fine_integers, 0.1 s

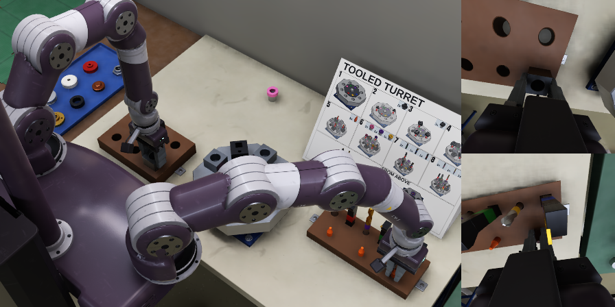R 465 -487 42, -1 1 -100, 1 -100 -1, 12. L 355 183 66, 0 0 -100, 1 -100 0, 44. Base. Camera -291 -690 1362, 47 43 -77, 64 -77 -4
46540,-48669,4241,-31353,-85,112,1196,35458,18310,6582,-31411,-112,-42,4374,0,0,0

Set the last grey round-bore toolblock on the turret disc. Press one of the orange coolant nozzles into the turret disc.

46601,-48619,4396,-31373,-85,75,631,35468,18279,6717,-31438,-112,-58,3187,-16,-10,0
